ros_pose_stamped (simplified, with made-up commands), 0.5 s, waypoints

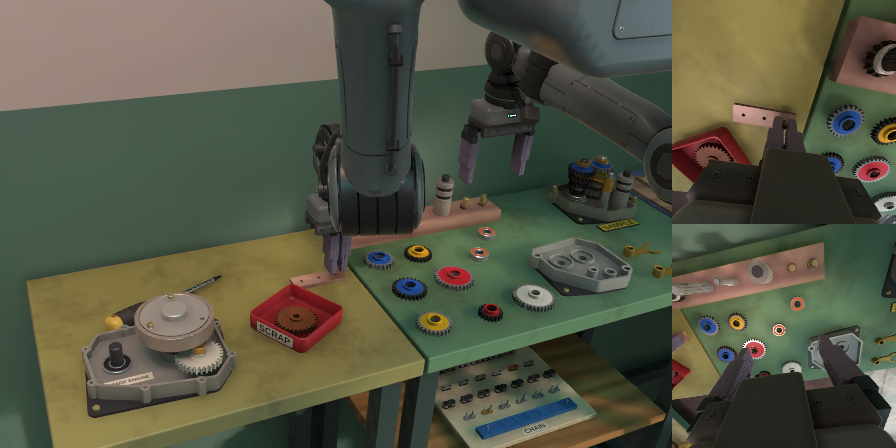R 429 -221 156, 0 0 -100, 0 -100 0, 94. L 430 61 30, 0 0 -100, 1 -100 0, 8. Base. Camera -480 511 682, 78 -38 -50, -41 -91 5
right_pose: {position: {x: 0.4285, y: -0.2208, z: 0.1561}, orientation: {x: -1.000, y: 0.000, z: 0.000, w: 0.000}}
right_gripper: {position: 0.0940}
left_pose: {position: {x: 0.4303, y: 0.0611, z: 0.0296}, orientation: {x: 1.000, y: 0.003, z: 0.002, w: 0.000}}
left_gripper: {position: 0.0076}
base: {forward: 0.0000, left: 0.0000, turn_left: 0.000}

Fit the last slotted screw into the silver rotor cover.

right_pose: {position: {x: 0.4284, y: -0.2206, z: 0.1563}, orientation: {x: -1.000, y: 0.000, z: 0.000, w: 0.000}}
left_pose: {position: {x: 0.4180, y: 0.0845, z: 0.0786}, orientation: {x: 0.999, y: 0.049, z: 0.002, w: 0.000}}
left_gripper: {position: 0.0054}
base: {forward: 0.0000, left: 0.0002, turn_left: 0.000}
